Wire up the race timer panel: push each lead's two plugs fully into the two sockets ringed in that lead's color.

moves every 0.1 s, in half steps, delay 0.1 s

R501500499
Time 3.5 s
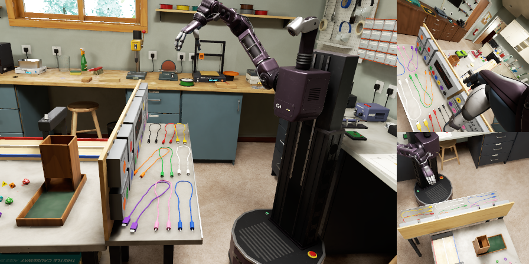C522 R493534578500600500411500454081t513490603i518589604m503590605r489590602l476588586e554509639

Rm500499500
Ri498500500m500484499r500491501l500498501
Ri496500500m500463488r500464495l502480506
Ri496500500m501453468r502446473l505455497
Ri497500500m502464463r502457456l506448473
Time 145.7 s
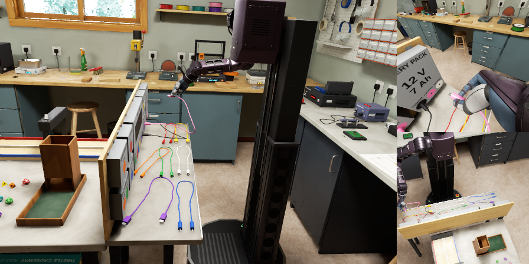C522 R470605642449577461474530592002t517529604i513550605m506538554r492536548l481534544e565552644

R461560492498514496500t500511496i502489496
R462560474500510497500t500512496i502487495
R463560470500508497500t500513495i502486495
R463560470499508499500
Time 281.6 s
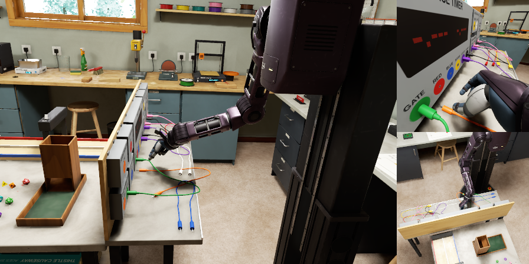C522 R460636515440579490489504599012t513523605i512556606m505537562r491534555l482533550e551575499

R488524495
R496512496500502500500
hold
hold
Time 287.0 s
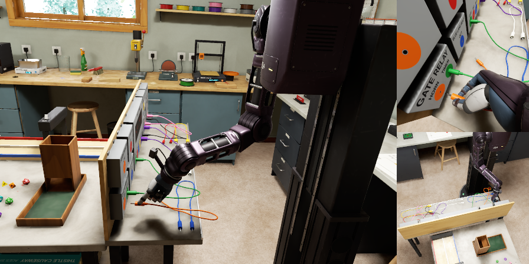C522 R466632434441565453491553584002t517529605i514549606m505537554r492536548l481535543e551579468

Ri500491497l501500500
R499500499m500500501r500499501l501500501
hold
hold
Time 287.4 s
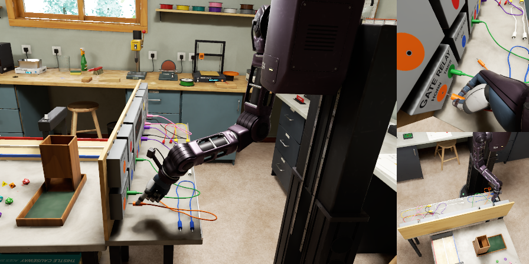C522 R465632434441565452491553584002t517528605i513549606m505537554r492536548l482535543e550579468

R496500499500498500500
R493500499500496500500
R490500499500494500500
R490500499500494500500
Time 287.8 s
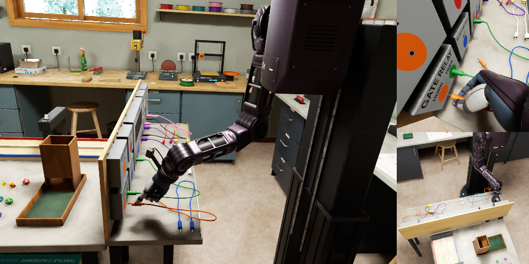C522 R464632434442565451489553584002t517528605i513549606m505537554r492535548l482535544e549579468

R492500501
R493500499500498500500
R493498499
R491498498
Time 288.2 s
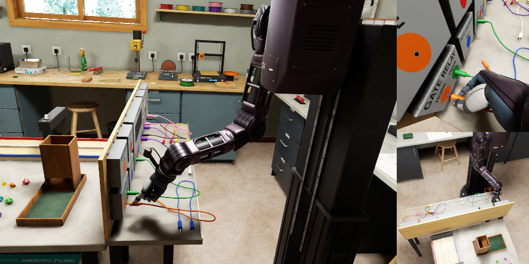C522 R462632434443565450487553584002t517528605i513549606m505537554r492535548l482535544e548579469

R493500499
R494500498
R494500498
Rt500509497
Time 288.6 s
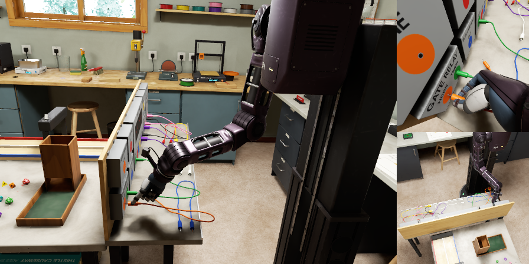C522 R461632434443565450487553584002t516528605i513549606m505537554r492535548l482535544e546579469

R497500497t501510497i502489497
Rt501512496i502487496m500500499r499501499
Rt501513496i502486495l500500499
Rt502514495i503484494
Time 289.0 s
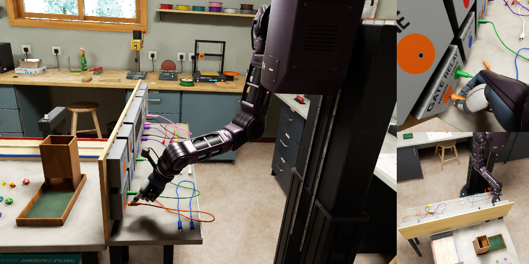C522 R461632434443565450487553584002t516529605i513549606m505537554r491536548l482535544e546579469

Rt502516494i503483493r500500499
R494498498
R490498496501502499500
R487498494501504499500
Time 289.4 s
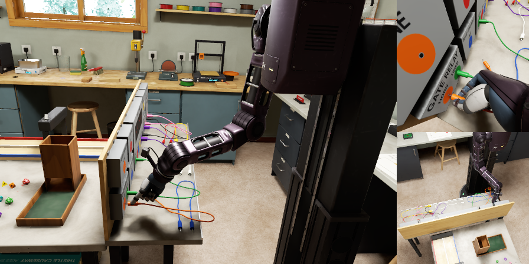C522 R461632434443565450487553584001t517529605i513548606m505537553r491536547l482535543e546579468

R484498494e479498500
R486498495e481498507
hold
R490498496
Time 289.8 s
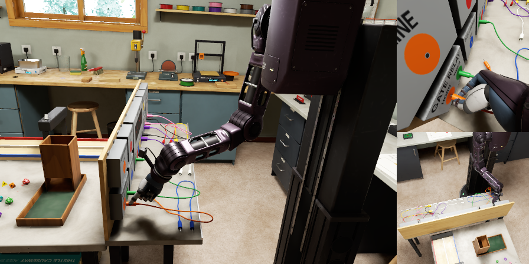C522 R460632433443566451489553584001t516529604i513548606m505537553r491536547l482535543e543578468

hold
hold
hold
R494500498t501508498i502491497
R497500497t500499500i500499500
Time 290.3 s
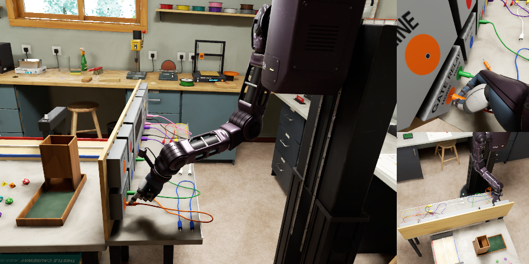C522 R460632433443566451489553584001t516529604i513549606m505537553r491536547l482535543e543578469

Rt500498500i500502500
R497500497t500496500i499504500
R500500497t499493500i499509499m500500502r500500501l500500501
R504500498t498493500m500499504r500500503l501498502
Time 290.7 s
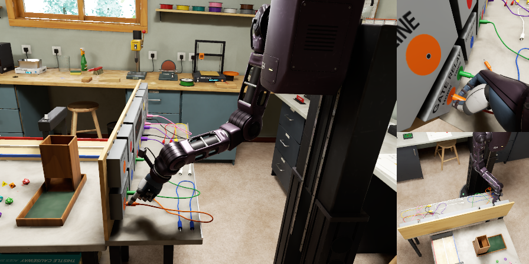C522 R459632433443566451489553584006t516526605i513552606m505537553r491536547l482535543e543578469

R511502499500502497500t498498500i500504499r500499503l500498504
R518504500500504497500t498500500m500498504r500498505l500499503
R523504501500506497500i500498500m500499503r500499503l500500502
R523504501500506497500m500499503r500501503l500501503
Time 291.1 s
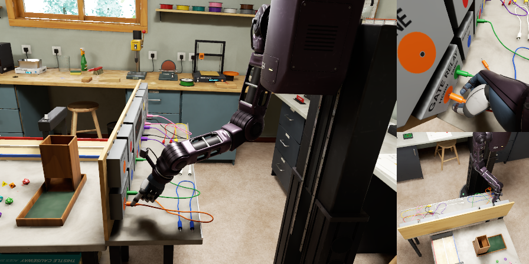C522 R462633433443567452491553584012t514522605i513557605m506535558r492534552l482533546e545579468

R514502499i500499500m500500502r500500502
Rl500500501
Rm500501501l500500501
Rr500500501
Rm500501501r500500501
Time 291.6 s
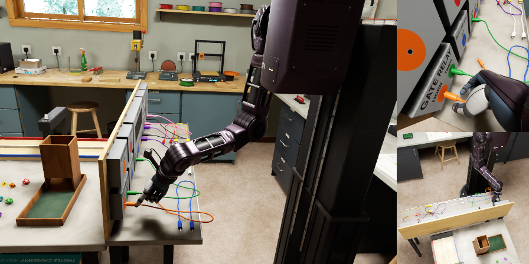C522 R464633433443567453494553584012t513522605i513557605m506536561r492534554l481534549e547579468

hold
Rm500501501r500499501l501499500
R501500499t499505500i500495500l501499501
R503500497
Rt500505500i501495500
R501498496t500505500i501495500
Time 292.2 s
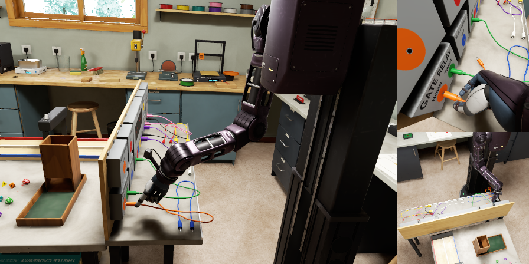C522 R464633433443567453494554584006t512526605i513553605m506537562r492533556l482533550e547579468

Rt500505500i501495500
Rt500505500i500495500
Rt500505500i500495500
Rt500503500i500497500
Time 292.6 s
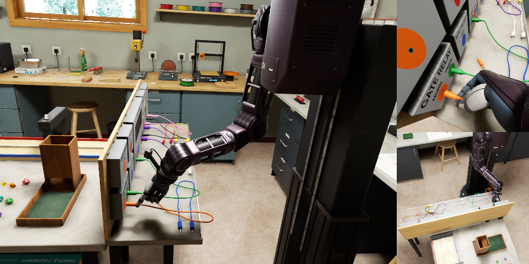C522 R464633433443567453494553584000t513531605i513548606m506537562r492533556l482533550e547579468

Rt501506498i501494498r500500499l500500499
Rt501513495i502486495m500500497r500500497l500500498
R500500500t502517494i503483494l501500498
Rl501500498
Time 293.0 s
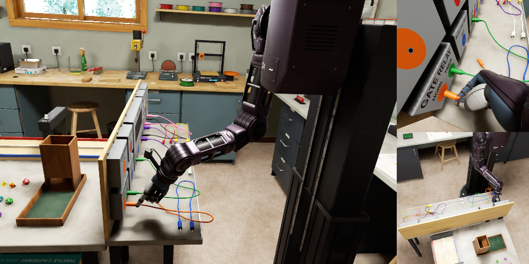C522 R465633433443567453494553584000t513532605i513547606m506537560r492533554l482533549e547579468

R494498500i503484493m500500497r500500498l501500498
R489498498t502516494i503483493r500500498
R483496495t502517493i503482492m500500497r500500498l500500498
R477496493m500500497r500500498l500500498e473496503
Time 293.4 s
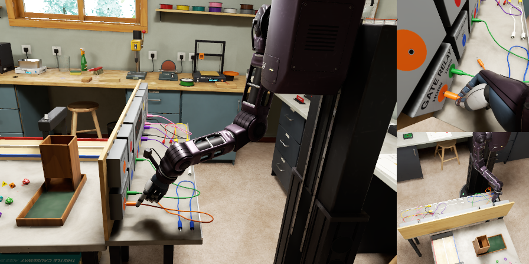C522 R464633433443567453494553584000t511533605i513546606m506537557r492533552l483533547e547579468

R473496492r500500498e468496506
R470496492m500500498r500500498l500501498e468496506
R473498492e473496503
hold
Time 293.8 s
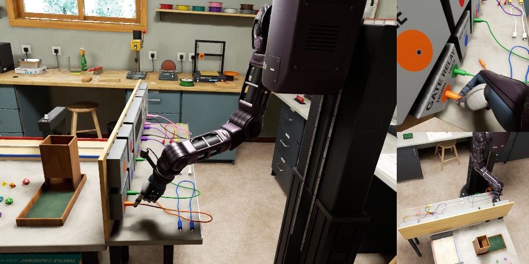C522 R462632433443568453495553584000t511534604i513547606m506537554r492533549l482533544e543578469

Rm500501499r500501499l500501499
hold
R481498494
R489498498
R493500499m500500499r500501499l500501499
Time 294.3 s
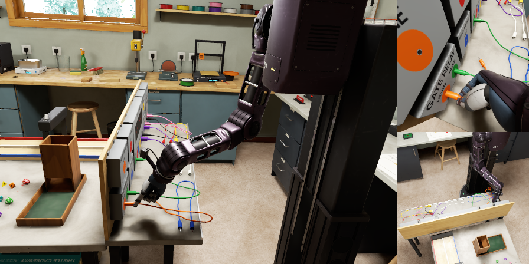C522 R462632433443568453495553584000t511534604i513547606m506538553r492534548l482535543e542578469

R494500500
R497500500
hold
Rr499501499
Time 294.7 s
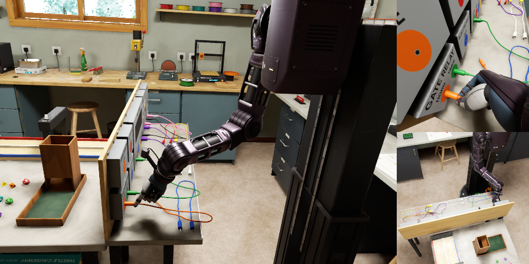C522 R463633433443567453494554584000t512534604i513547606m506538553r492535547l482535542e544578470

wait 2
R499498499t502514495i503484494m500500501r500500501l500499501
R501498499t501504498i501494497m500500503r500498502l500500502
R503498500t501493500i499505499m500500506r500499504l501498505
R503492503t500489500i498509499m499499508r500499505
